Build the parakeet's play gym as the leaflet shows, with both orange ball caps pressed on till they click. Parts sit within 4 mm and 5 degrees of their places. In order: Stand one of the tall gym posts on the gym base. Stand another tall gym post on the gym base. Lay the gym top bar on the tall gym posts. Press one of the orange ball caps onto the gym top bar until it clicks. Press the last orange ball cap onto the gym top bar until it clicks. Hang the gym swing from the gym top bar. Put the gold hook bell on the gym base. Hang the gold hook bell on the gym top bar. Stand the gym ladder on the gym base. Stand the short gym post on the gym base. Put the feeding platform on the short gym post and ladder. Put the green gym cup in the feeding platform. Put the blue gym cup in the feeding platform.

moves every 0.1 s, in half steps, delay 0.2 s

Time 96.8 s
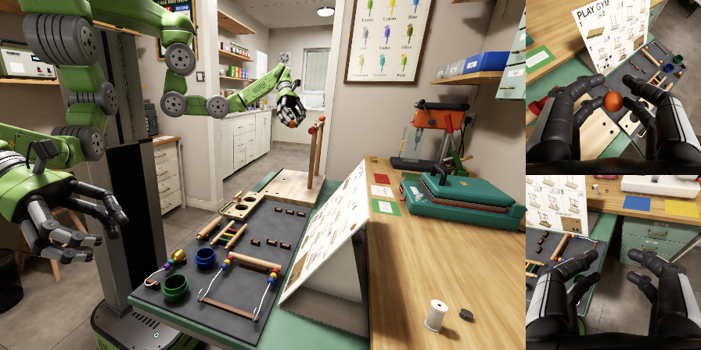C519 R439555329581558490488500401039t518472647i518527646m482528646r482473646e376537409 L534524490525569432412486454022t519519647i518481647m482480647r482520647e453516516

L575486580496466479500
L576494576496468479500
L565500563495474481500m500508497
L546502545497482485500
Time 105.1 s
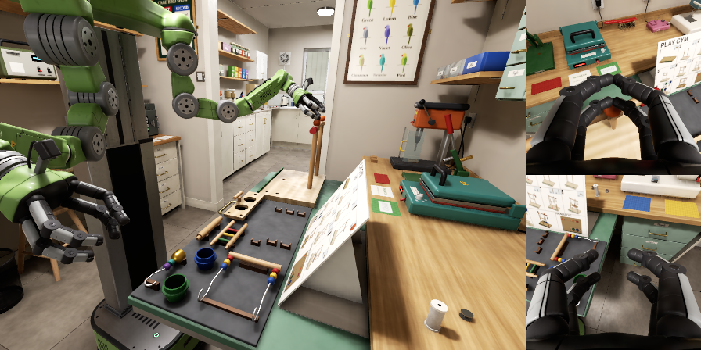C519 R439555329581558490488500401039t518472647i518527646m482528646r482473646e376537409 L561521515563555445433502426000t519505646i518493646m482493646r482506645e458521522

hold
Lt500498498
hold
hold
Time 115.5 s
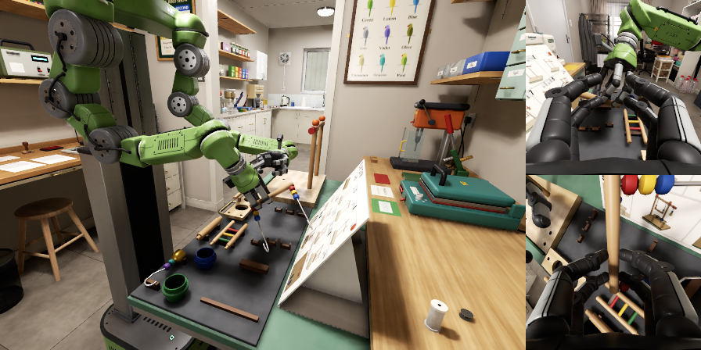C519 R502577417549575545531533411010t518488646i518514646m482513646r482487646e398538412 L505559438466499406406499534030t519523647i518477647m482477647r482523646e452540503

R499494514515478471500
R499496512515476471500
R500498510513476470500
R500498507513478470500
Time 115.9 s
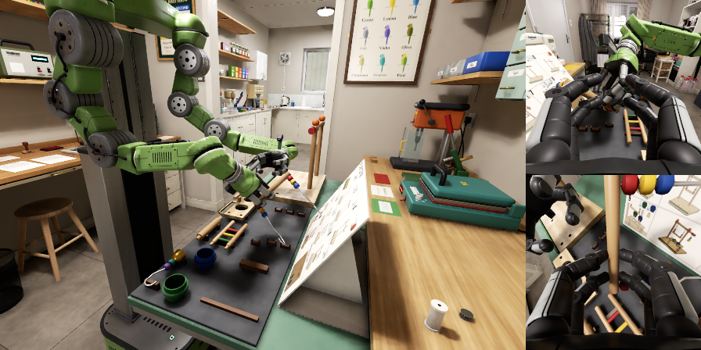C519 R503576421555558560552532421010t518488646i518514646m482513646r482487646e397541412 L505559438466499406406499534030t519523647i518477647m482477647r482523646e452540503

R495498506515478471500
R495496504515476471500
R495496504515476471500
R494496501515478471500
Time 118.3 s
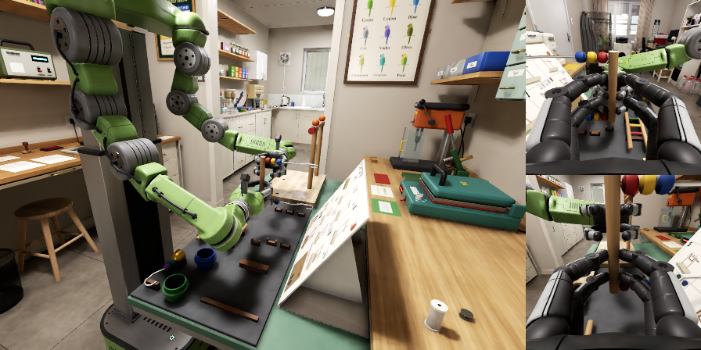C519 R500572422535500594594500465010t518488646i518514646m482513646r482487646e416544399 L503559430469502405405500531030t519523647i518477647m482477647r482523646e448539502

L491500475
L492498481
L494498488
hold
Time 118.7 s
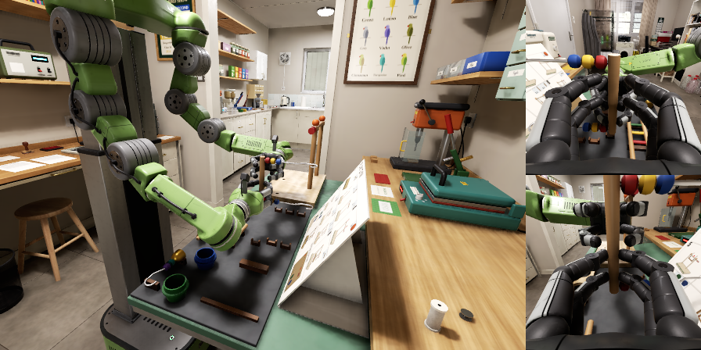C519 R500572422535500594594500465010t518487646i518514646m482513646r482487646e416544399 L501559425470502405405500530030t519523647i518477647m482477647r482523646e446540501

hold
L497500500
hold
Lt500497500i500504500m500503500r500498500
Lt500495500i500506500m500505500r500495500
Lt500495500i500506500m500505500
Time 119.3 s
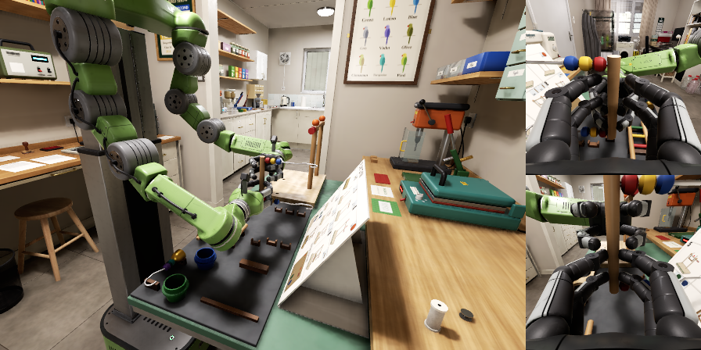C519 R500572422535500594594500465010t518487646i518514646m482513646r482487646e416544399 L501559424470502405405500530030t519523647i518477647m482477647r482523646e446540501

Lt500495500i500506500m500505500r500495500
Lt500495500i500506500m500505500r500495500
Lt500495500i500506499m500505500r500495500
Lt500495500i500506499m500505500r500495500
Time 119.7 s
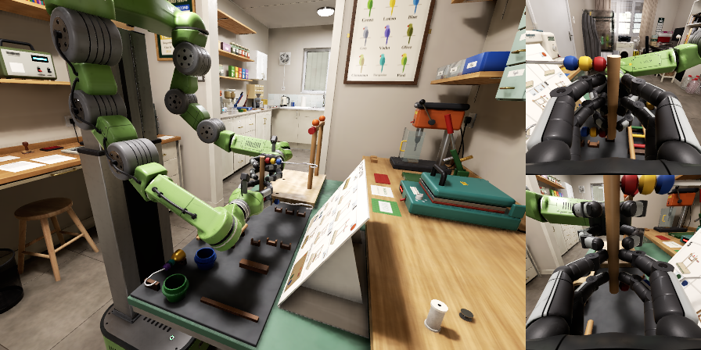C519 R500572422535500594594500465010t518487646i518514646m482513646r482487646e416544399 L501559424470502405405500530017t519516647i518484647m482483647r482517646e446540501

Lt499500500i500501499m500505500r500495500
Lt500497498i500505498m500505498r500496498
Lt500490496i500514494m500513494r500488495
Lt500484493i500522490m500521490r500480490
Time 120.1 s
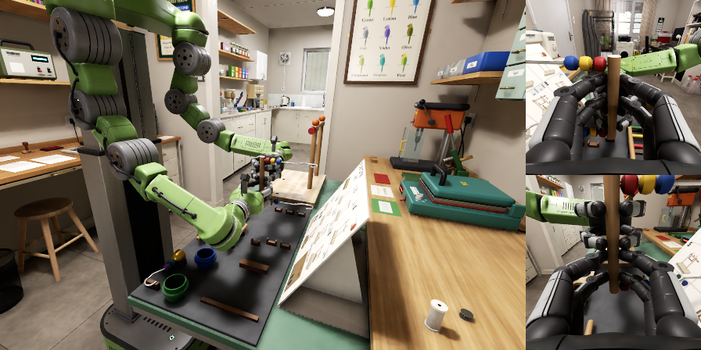C519 R500572422535500594594500465010t518487646i518513646m482513646r482487646e416544399 L501559424470502405405500530013t518514647i518486647m482486647r482514647e446540501

Lt500484493i500524489m500523489r500478490
Lm500522489r500479490
hold
hold
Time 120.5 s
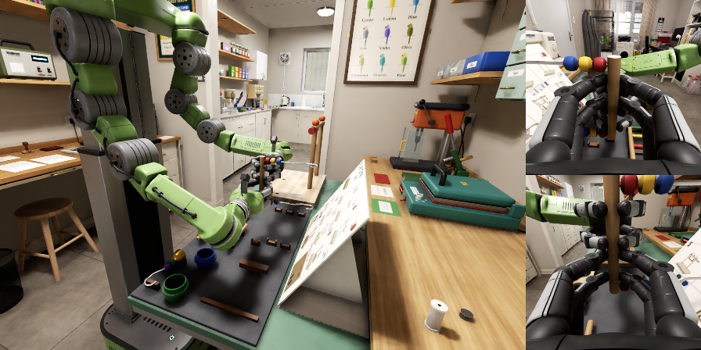C519 R500572422535500594594500465010t518487646i518513646m482513646r482487646e416544400 L501559424470502405405500530008t518512646i518488646m482487646r482513646e446540501

hold
hold
Ri500489495r500521490 L499496504t500489495m500515493r500485493
hold
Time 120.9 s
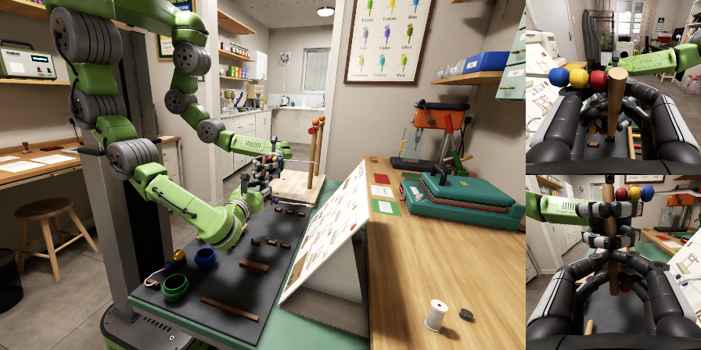C519 R500572422535500594594500465000t518493644i518504642m482513646r482487646e416544399 L501559424470502405405500530000t518507644i518496643m482495643r482506643e446540501

L499498502i500516492
hold
Lt500489495r500484492
Lm500516492
Rt500505497i500493497m500483492r500516493 Lt500496498i500506497m500506497r500494497
Rt500498501i500503502m500493498r500507498 Lt500502501i500498501m500497501r500503501
Rt500495501i500507503m500497499r500503499 Li500498501
Rt500496501
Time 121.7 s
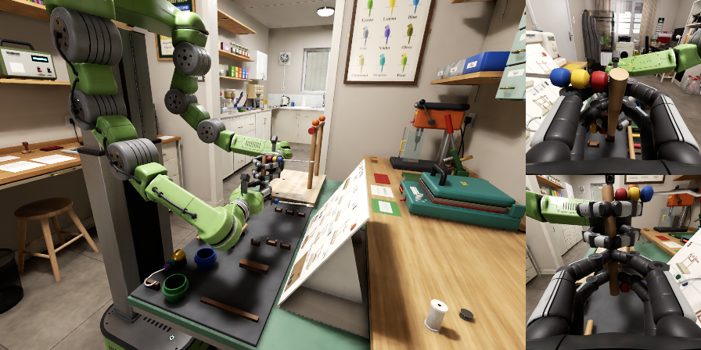C519 R500572422535500594594500465000t518493644i518504642m482513646r482487646e416544399 L501559424470502405405500530000t518507645i518495644m482494644r482506644e446540501

Rt500499500i500502501m500494498r500505498 Lt500499499i500501499m500501500r500499500
Rt500507497i500491496m500485493r500514494 Lt500493496i500510495m500510496r500490496
Rt500513494i500482491m500477488r500522489 Lt500487493i500518490m500518491r500482491
Rt500511495i500484492m500477489 Lt500490495i500515492m500515492r500485492
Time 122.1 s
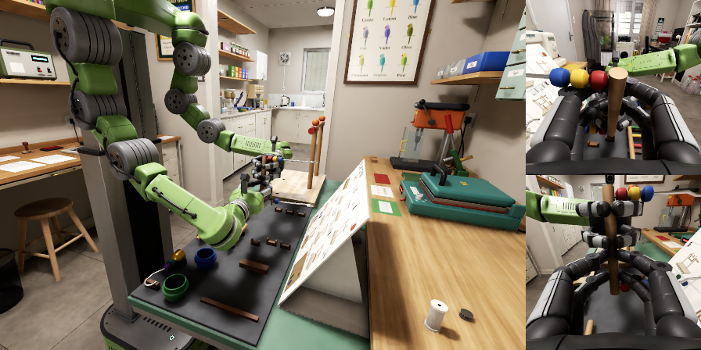C519 R500572422535500594594500465004t518489645i518510645m482514647r482487646e416544399 L501559424470502405405500530000t518508645i518494645m482493644r482508644e446540501

Rt500503499i500494498m500485494r500515494 Lt500497499i500504498m500504498r500496498
Rt500496502i500505502m500495499r500504499 Lt500502501i500497501m500497501r500503501
Rt500495502i500506502m500497499r500503499 Lt500502501
hold
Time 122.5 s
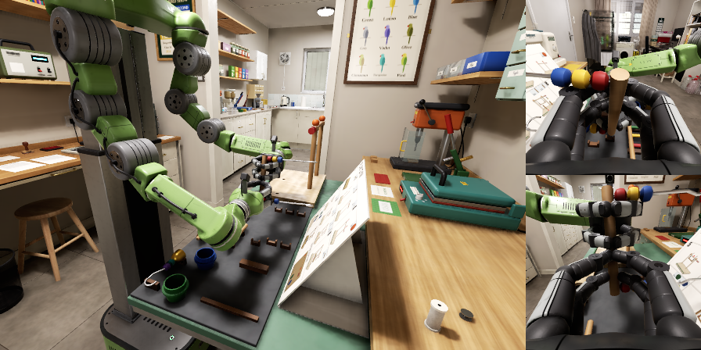C519 R500572422535500594594500465000t518492644i518506643m482514646r482487646e416544399 L501559424470502405405500530000t518508645i518495644m482494644r482507644e446540501

Rt500503498i500495498m500488495r500512495 Lt500498499i500503499m500503499r500497499
Rt500510495i500486493m500479490r500520491 Lt500491496i500512495m500512495r500488495
Rt500512495i500484492m500477489r500522490 Lt500487494i500518491m500518491r500482491
Rt500508496i500488494r500521490 Lt500491496i500513494m500512494r500487494
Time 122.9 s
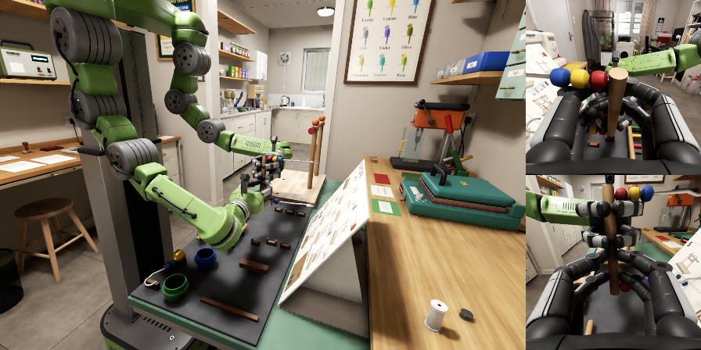C519 R500572422535500594594500465000t518491644i518507643m482514646r482487646e416544399 L501559424470502405405500530000t518508645i518494644m482493644r482507644e446540501

Rt500501500i500497499m500487495r500512495 Lt500499499i500502499m500502499r500498499
Rt500494502i500507503m500497499r500503499 Lt500502501i500497501m500497501r500503501
Lm500497501
Lt500501500
Rt500505498i500494497m500488495r500512495 Lt500495497i500507497m500507497r500493497
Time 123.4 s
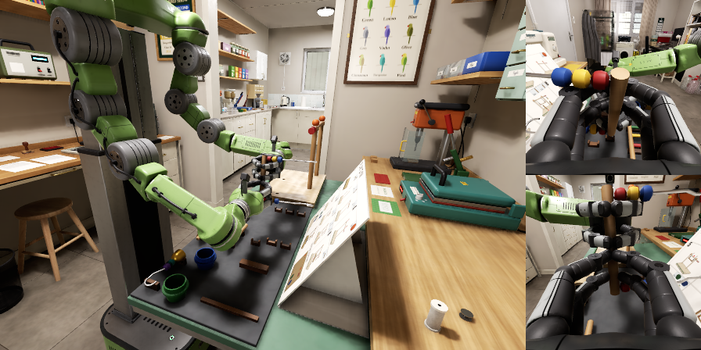C519 R500572422535500594594500465001t518490644i518507644m482514646r482487646e416544399 L501559424470502405405500530000t518508645i518494644m482493644r482508645e446540501

Rt500511495i500484492m500479490r500520491 Lt500489494i500516492m500516492r500484492
Rt500512495i500483492m500477490r500522490 Lt500488494i500518491m500517491r500483491
Ri500488494m500478490r500521490 Lt500495498i500507497m500507497r500493497
Rt500502499i500498499m500487495r500512495 Lt500502501i500497501m500497501r500503501
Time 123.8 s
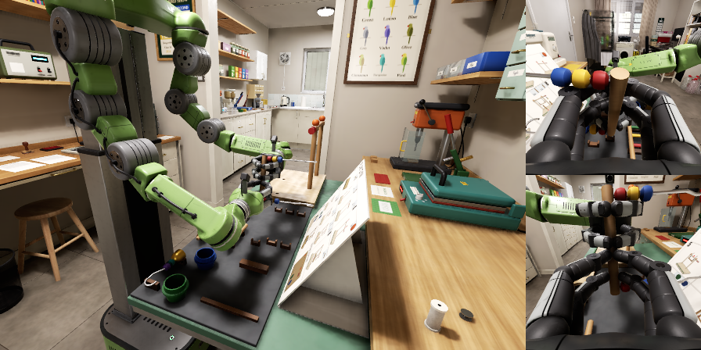C519 R500572422535500594594500465000t518493643i518505642m482513646r482488646e416544399 L501559424470502405405500530000t518507644i518496644m482495644r482506644e446540501

Rt500495502i500507503m500497499r500503499
Rt500495502i500507503 Li500498501
Lt500498499i500503499m500503499r500497499
Rt500504498i500495498m500488495r500511496 Lt500492497i500512495m500511495r500488495
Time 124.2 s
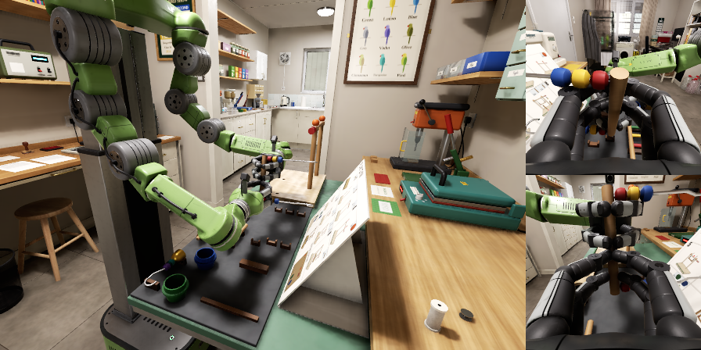C519 R500572422535500594594500465001t518491644i518507644m482514646r482487646e416544399 L501559424470502405405500530000t518509645i518493644m482492644r482508644e446540501

Rt500511495i500485492m500480490r500520491 Lt500487494i500518490m500518491r500482491
Rt500512494i500483491m500478489r500522489 Lt500491496i500513494m500512494r500488494
Rt500508496i500488494r500521490 Lt500499499i500502499m500502499r500498499
Rt500501500i500497499m500487495r500512495 Lt500503501i500497501m500497501r500503501
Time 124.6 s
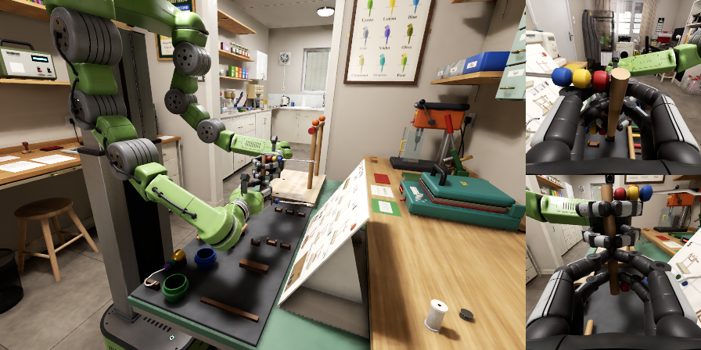C519 R500572422535500594594500465000t518494643i518505642m482513646r482488646e416544399 L501559424470502405405500530000t518507644i518496644m482495644r482506644e446540501

Rt500494502i500507503m500497499r500503499 Lm500497501r500503501
hold
Rm500496499r500503499 Lt500495498i500507497m500507497r500493497
Rt500504499i500494498m500488496r500511496 Lt500488494i500516492m500516492r500484492
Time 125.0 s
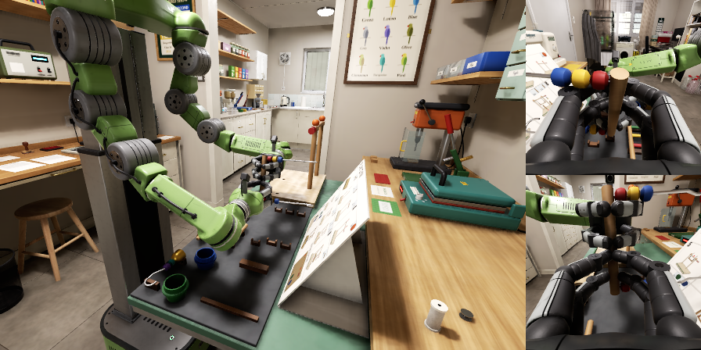C519 R500572422535500594594500465004t518489644i518509644m482514646r482487646e416544399 L501559424470502405405500530000t518509645i518493645m482492644r482508645e446540501

Rt500511495i500484493m500480491r500519491 Lt500487494i500517491m500517491r500483491
Rt500512495i500483492m500478490r500522490 Lt500495498i500507497m500507497r500493497
Ri500488494r500521490 Lt500502500i500497501m500497501r500503501
Rt500502500i500498499m500487495r500512495 Lt500503500
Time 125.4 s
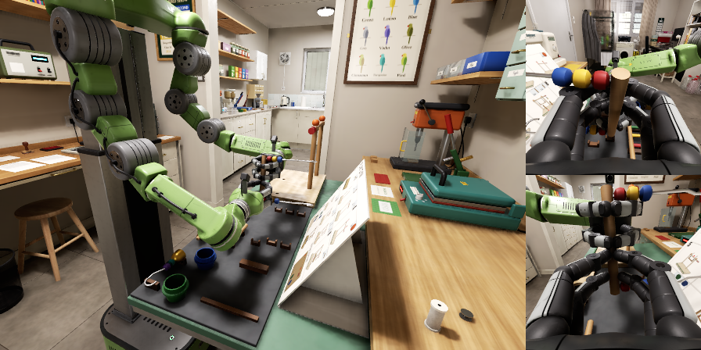C519 R500572422535500594594500465000t518493643i518505642m482513646r482487646e416544399 L501559424470502405405500530000t518507644i518496644m482495643r482506643e446540501

Rt500495502i500507503m500497499r500503499 Lt500502500r500503501
Rt500495502 Lt500498499i500503499m500503499r500498499
Rr500503499 Lt500491497i500512495m500511495r500488495
Rt500504498i500495497m500488495r500511495 Lt500487494i500518490m500518491r500482491
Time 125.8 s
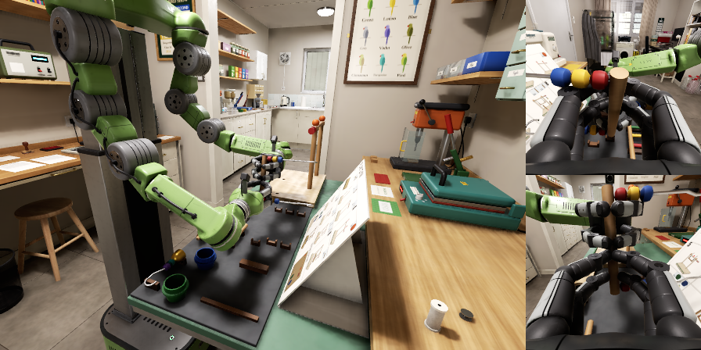C519 R500572422535500594594500465001t518491644i518507644m482514646r482487646e416544399 L501559424470502405405500530000t518509645i518493645m482492644r482508644e446540501

Rt500511495i500485492m500480490r500519491 Lt500491496i500513493m500512494r500487494
Rt500512494i500483491m500478489r500522490 Lt500499500i500502499m500502500r500498500
Rt500508496i500488494r500521490 Lt500502501i500497501m500497501r500503501
Rt500501499i500497499m500487495r500512495 Lt500502501m500497501r500503501
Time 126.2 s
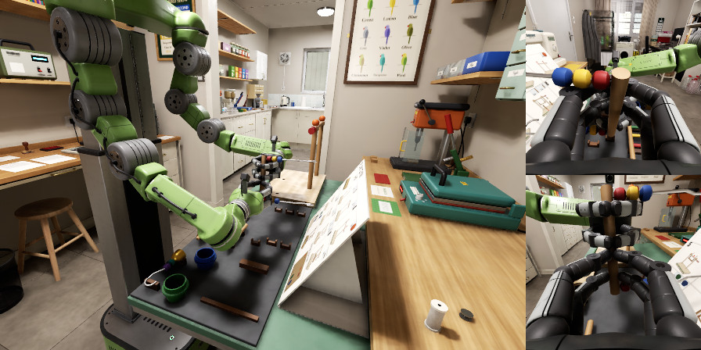C519 R500572422535500594594500465000t518493643i518505642m482513646r482487645e416544399 L501559424470502405405500530000t518507644i518496644m482495643r482506643e446540501

Rt500495502i500507503m500497499r500502499
Rt500495502 Lt500495498i500507497m500507497r500493497
Lt500489494i500516492m500516492r500484492
Rt500504499i500495498m500488496r500512496 Lt500488494i500518491m500517491r500483491
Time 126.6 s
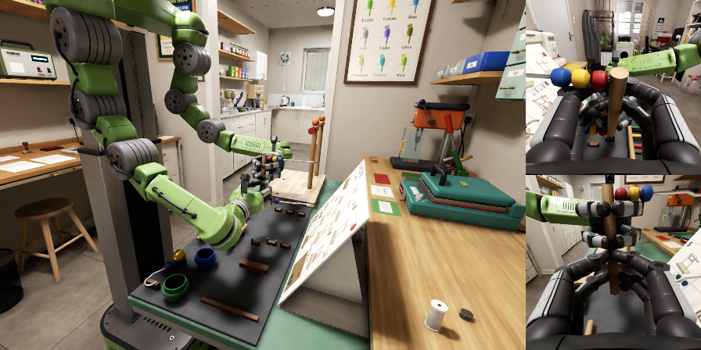C519 R500572422535500594594500465001t518491644i518507643m482513646r482487646e416544399 L501559424470502405405500530000t518509645i518493645m482492644r482509645e446540501

Rt500511495i500485493m500480491r500520491 Lt500495498i500507497m500507497r500493497
Rt500512495i500483492m500478490r500522490 Lt500502501i500497501m500497501r500503501
Ri500488494
Rt500502499i500497499m500491496r500508497 Lt500502500m500497501
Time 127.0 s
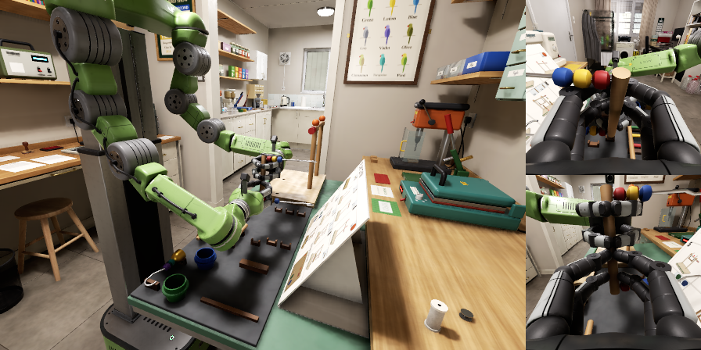C519 R500572422535500594594500465000t518493643i518505642m482508644r482492644e416544399 L501559424470502405405500530000t518508645i518495644m482494644r482507644e446540501

Rt500496502i500506503m500504502r500496502 Lt500498499i500503499m500502499r500497499
Rt500494503i500508504m500505503r500494504 Lt500492496i500512494m500511495r500488495
Rt500497503i500504504m500502503r500498503 Lt500487494i500518491m500518491r500482491
Rt500500501m500500502 Lt500491496i500513494m500513494r500488494
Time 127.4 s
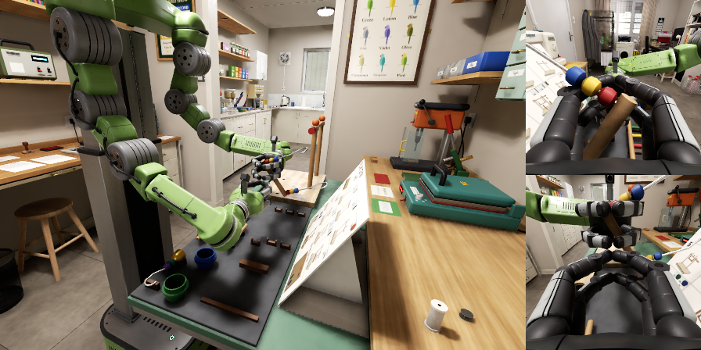C519 R500572422535500594594500465003t518490645i518509645m482508645r482492645e416544399 L501559424470502405405500530000t518507644i518495644m482494644r482506644e446540501

Rt500503501i500497501m500497501r500503501 Lt500499500i500502500m500502500r500498500
Rt500504500i500495500m500496500r500504500 Lt500503501i500497501m500497501r500503501
Rt500504500i500495500m500496500r500504500 Lm500497501r500503501
Rt500502499i500496498m500496498r500504498
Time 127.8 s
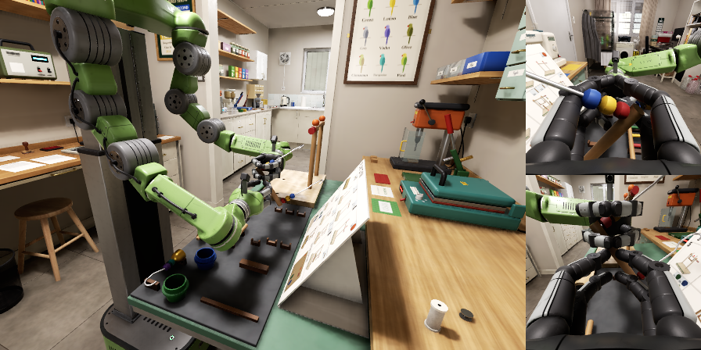C519 R500572422535500594594500465003t518491647i518509647m482508647r482492647e416544399 L501559424470502405405500530000t518507645i518495644m482494644r482506644e446540501

Rt500509496i500487494m500487494r500514494 Lt500495498i500508497m500507497r500493497
Rt500514493i500479489m500478489r500522489 Lt500488495i500516492m500516492r500484492
Ri500481490m500480490r500520490 Lt500487494i500517491m500517491r500482491
Rt500505498i500492497m500491496r500509496 Lt500492496i500511494m500511495r500489494
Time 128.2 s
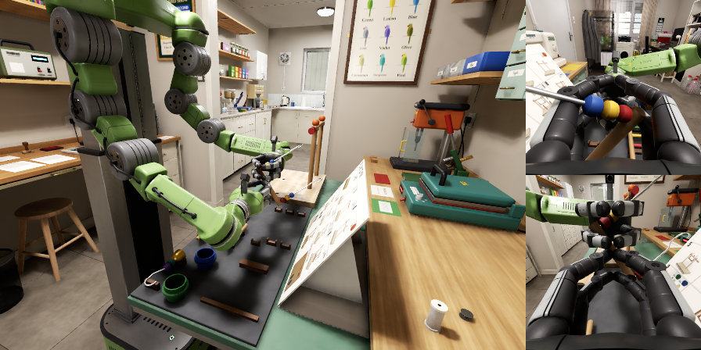C519 R500572422535500594594500465000t518494646i518505646m482505646r482495646e416544399 L501559424470502405405500530000t518507644i518495644m482495643r482506644e446540501

Rt500501499i500497499m500496498r500504498 Lt500501500i500501500m500500501r500499500
Ri500498499r500504498 Lt500503501i500497501m500496502r500503501
Ri500497498m500496498r500504498 Lm500497501r500503501
Lt500499500i500499500m500500499r500500499
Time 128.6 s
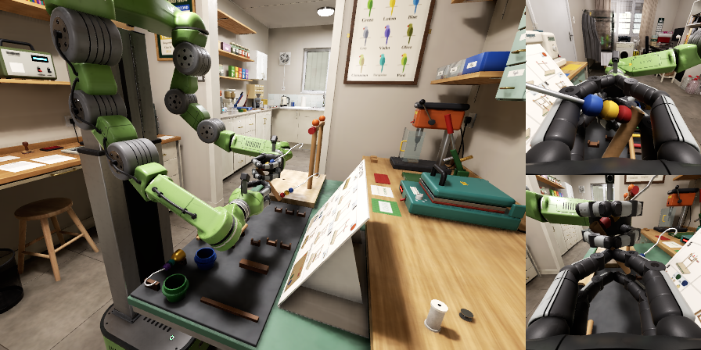C519 R500572422535500594594500465000t518493646i518505646m482506647r482494647e416544399 L501559424470502405405500530000t518508645i518495644m482494644r482507644e446540501

Rt500502499 Lt500493496i500510495m500510495r500490495
Lt500487494i500518491m500518491r500482491
Rr500504498 Lt500490495i500515492m500514493r500486493
Lt500498499i500504499m500503499r500496499
